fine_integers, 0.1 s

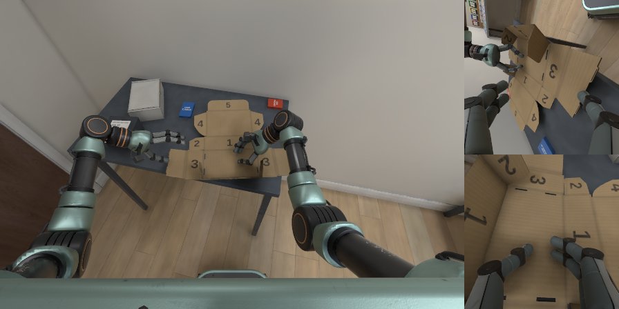R 567 -29 803, 2 62 -78, 98 16 15, 27, tips 0 -22 145, 12 22 147, -12 22 146. L 543 209 872, 17 -76 -63, -13 61 -78, 110, tips 0 66 145, 12 -60 146, -12 -60 147. Base. Head 0 55. Camera 122 3 1445, 57 0 -82, 0 -100 0
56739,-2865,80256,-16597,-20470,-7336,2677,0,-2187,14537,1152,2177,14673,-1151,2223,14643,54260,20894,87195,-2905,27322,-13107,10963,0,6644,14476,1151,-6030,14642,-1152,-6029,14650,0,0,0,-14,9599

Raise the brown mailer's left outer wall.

56391,-3183,78949,-16689,-20458,-7125,3324,0,-3094,14741,1151,2214,14683,-1151,1665,14516,54458,19774,88402,-2871,27099,-13472,9529,0,5918,14587,1151,-6053,14623,-1152,-6066,14644,2,-12,0,-3,9601
